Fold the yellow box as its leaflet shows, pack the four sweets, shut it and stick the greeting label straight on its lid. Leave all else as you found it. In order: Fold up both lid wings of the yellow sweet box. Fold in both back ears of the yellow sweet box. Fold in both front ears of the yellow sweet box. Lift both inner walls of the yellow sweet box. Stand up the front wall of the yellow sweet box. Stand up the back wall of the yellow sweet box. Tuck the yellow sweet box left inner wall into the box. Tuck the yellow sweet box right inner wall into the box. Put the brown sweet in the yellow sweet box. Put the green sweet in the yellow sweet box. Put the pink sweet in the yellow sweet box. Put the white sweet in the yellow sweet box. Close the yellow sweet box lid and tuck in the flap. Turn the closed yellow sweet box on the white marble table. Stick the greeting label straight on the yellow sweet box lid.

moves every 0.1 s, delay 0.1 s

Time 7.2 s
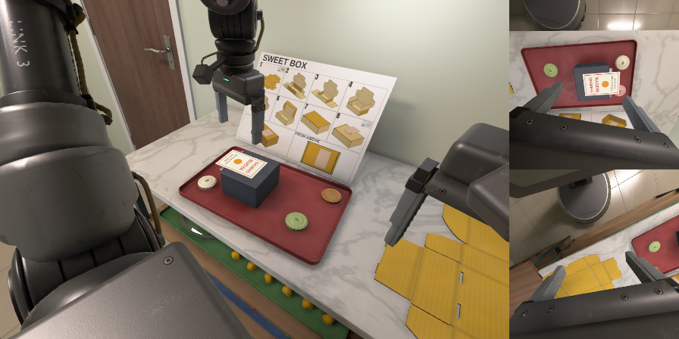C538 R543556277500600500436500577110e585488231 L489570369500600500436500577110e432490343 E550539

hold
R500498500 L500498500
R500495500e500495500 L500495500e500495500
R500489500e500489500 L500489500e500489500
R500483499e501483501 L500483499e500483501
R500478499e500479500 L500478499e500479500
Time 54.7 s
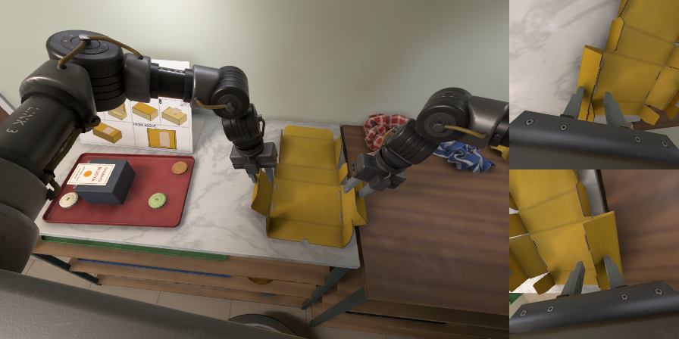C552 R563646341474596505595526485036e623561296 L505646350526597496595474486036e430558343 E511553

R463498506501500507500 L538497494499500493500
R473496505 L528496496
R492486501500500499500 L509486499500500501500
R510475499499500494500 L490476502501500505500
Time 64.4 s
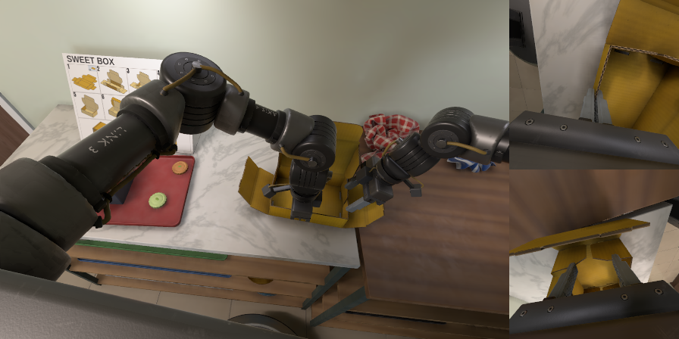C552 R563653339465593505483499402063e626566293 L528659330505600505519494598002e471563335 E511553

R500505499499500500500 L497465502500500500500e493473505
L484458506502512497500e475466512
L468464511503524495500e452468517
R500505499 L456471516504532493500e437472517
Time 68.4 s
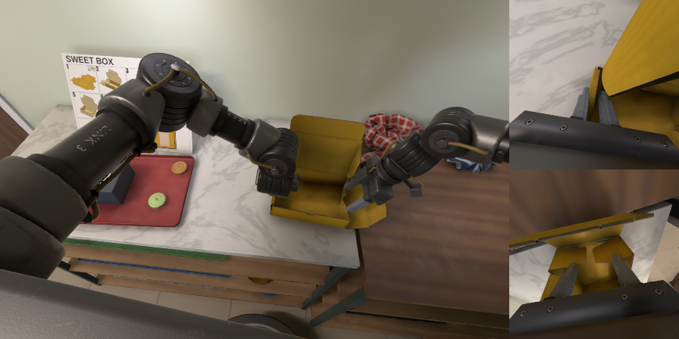C552 R563653339464593505483499402063e626566293 L516659359513581557598498479017e459566339 E511553

hold
hold
L492509502499499504500
hold
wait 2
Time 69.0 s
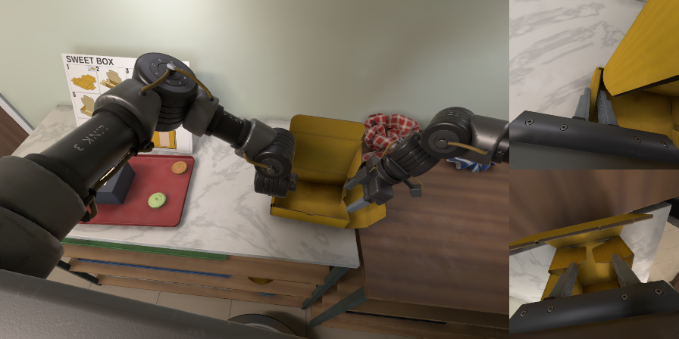C552 R563653339464593505483499402064e626566293 L515659359515581557598497479014e457566340 E511553

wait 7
L495503502
L497499502
L498498502
hold
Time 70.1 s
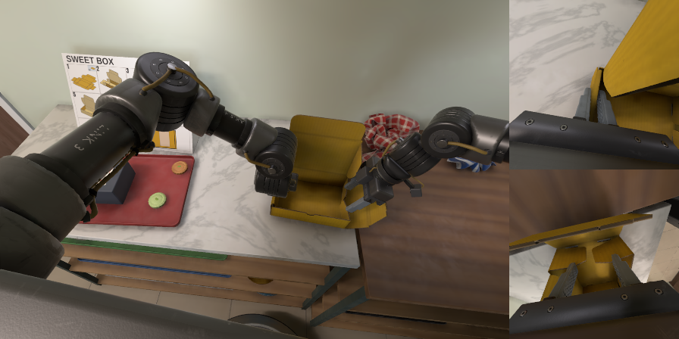C552 R563653339464593505483498402063e626566292 L515658359513582556598498480012e458565339 E511553

hold
L499501501
L499501501500500501497
hold
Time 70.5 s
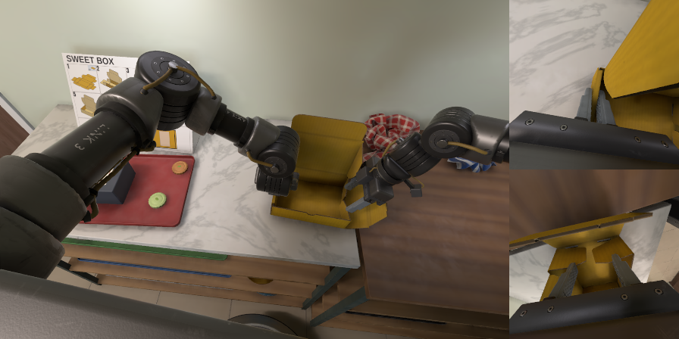C552 R563653339464593505483498402063e626566292 L515658359512582556598499480010e459565339 E511553

hold
hold
hold
L500506502
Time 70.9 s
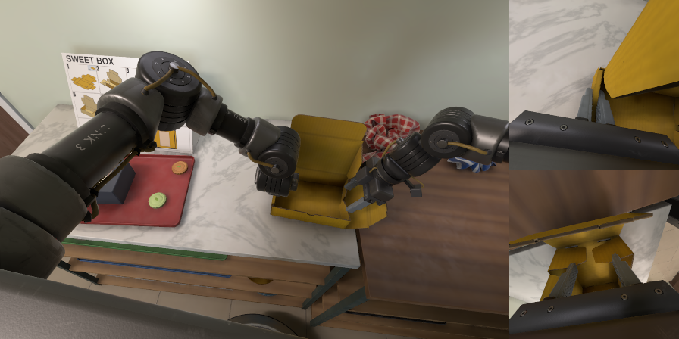C552 R563653339464593505483498402063e626566292 L515658359512582556598500480009e459565339 E511553

R501503500 L500512503
R503493499 L500516503
R506481499501498499500 L500520503
R512471500510489498500 L500522502
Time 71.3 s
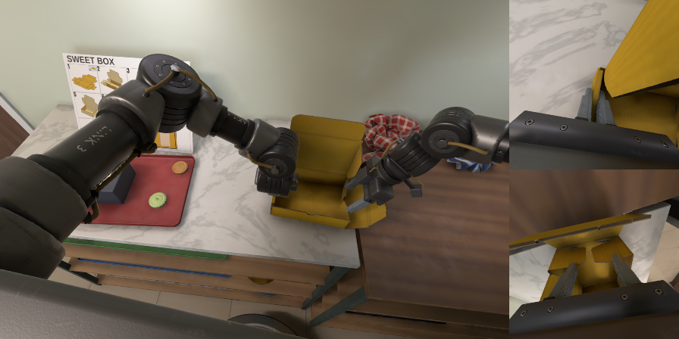C552 R563653338464593505483498402064e626566293 L515660360512582557598500480009e460567339 E511553

R519468499519479497500 L500522502500499500500
R525471498524473495500 L500521501
R529474499525471493460 L500517500501500500500
R534483501524471491460 L499516500
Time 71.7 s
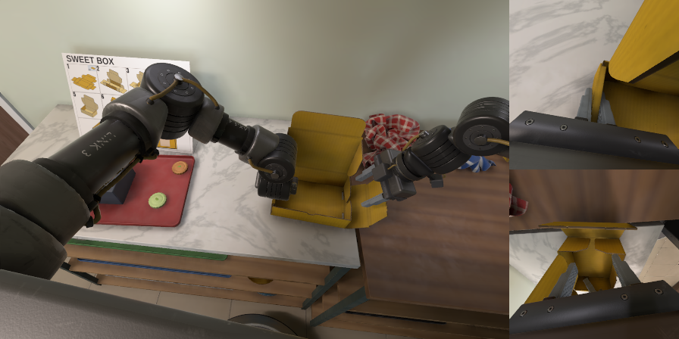C552 R570641337466593517505519402064e635559285 L515664360512581557598500480009e460570338 E511553

R538492505522471490460e524492465 L499515500501500500504
R542497506522471489460e521495466 L499510501503500502500
R541498507522471487460 L498504501505500503500
R534506507524473486471 L498503501
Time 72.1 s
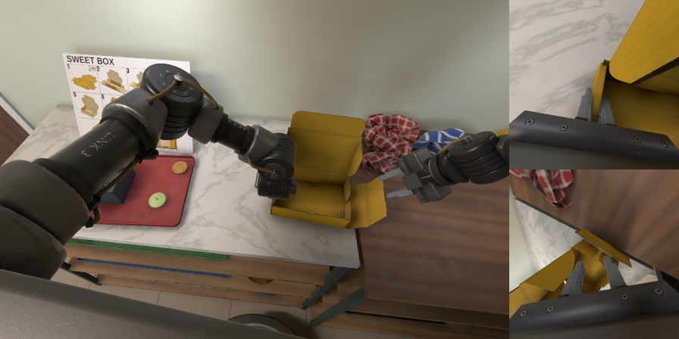C552 R584636338468589532545544423029e644555271 L515664360511582556598500480009e460570338 E511553

R524515509526475485500
R512528510528477484500
R503535513528481484500
R492536512522487488500
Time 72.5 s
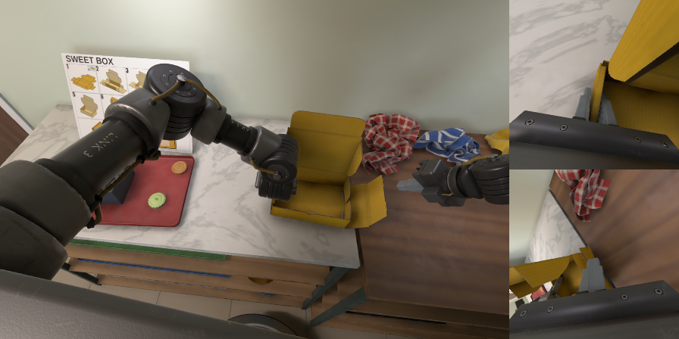C552 R594640341471581551576552460000e649560260 L515664360510581558598503480014e461570338 E511553

R482528511515493494500
R475509509508497499500
R473494507e492502516
R471484506501500500500e493494518
